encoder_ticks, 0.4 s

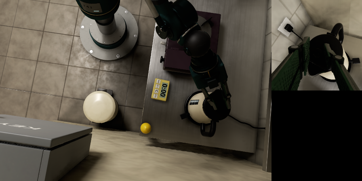R joints -48 16 127 0 42 27, 647 691 265, 49 55 -67, 46 -82 -34, 36. Torso joints 176. Camera 751 362 1136, -11 -1 -99, -15 99 0
1501,2228,3488,2053,2528,2358,36,176

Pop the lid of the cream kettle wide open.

1501,2236,3493,2053,2531,2358,36,176
